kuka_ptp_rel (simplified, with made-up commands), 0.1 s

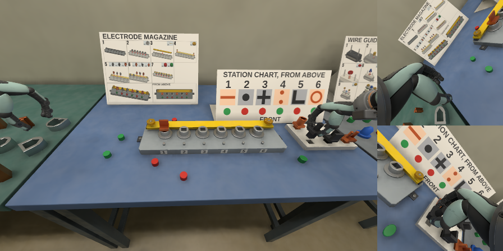R joints 101 108 -70 108 109 -69 49, 578 -411 75, 0 0 -100, 100 -1 0, 23, tips 13 21 104, 17 56 106, 3 57 105. L joints 112 105 -68 110 120 -80 47, 563 341 137, 0 0 -100, -98 21 0, 35, tips 13 -15 105, 17 -63 106, 4 -63 105. Torso joints 73. Base. Head -3 18. Camera 293 -6 342, 76 -5 -65, -5 -100 2

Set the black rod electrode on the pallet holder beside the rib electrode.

R: PTP_REL {A1 0.98, A2 -2.24, A3 1.29, A4 1.92, A5 -1.13, A6 -2.38, A7 5.57}
R: GRIP(7.8)
